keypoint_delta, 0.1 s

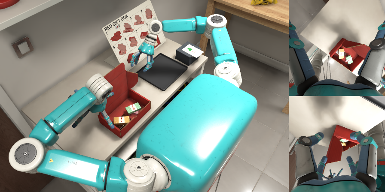R -37 850 922, -37 81 -45, 48 -25 -84, 86, tips 0 -50 123, 49 0 123, 0 50 123, -49 0 123. L -223 777 578, -29 93 23, -72 -37 59, 126, tips 0 105 99, 104 0 100, 0 -104 100, -104 0 100. Base. Camera 1901, -1 76 64, 100 2 0

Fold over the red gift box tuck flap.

R500500499502498497498500504t500500500i500500500m500499500r500500500 L529498542499500501499501502t500500500i502500498m500499498r499500498 B500500500
